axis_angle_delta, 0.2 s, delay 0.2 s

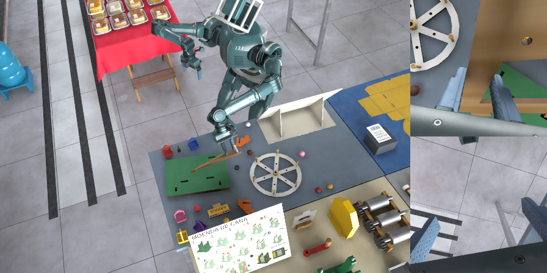R 329 -127 259, 0 0 -100, 0 100 0, 110. L 603 384 226, 16 45 -88, 93 -37 -2, 33. Base. Camera 1328 1038 1631, -40 -46 -79, -67 74 -9

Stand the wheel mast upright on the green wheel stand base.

right position: 0.0 0.0 0.0
left position: 2.8 -3.2 -1.9; rotation: 0.89 -0.12 -0.43 18.2; gripper: 0.0
base: 0.0 0.0 0.0
